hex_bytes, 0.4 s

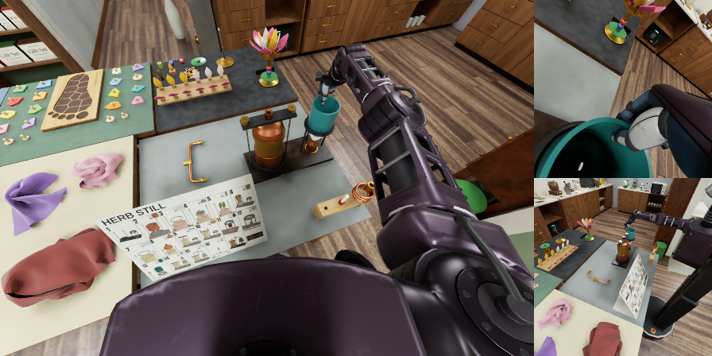R 212 466 586, 1 98 -17, -7 17 98, 0, tips 12 33 104, 19 44 105, 6 45 105, -9 36 47, -18 35 43. Base. Camera 716, 0 88 47, 100 0 0

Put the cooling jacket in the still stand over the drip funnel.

800800800800800800B107F36AE82B80C90E81C80692181C800800800800800800800800800
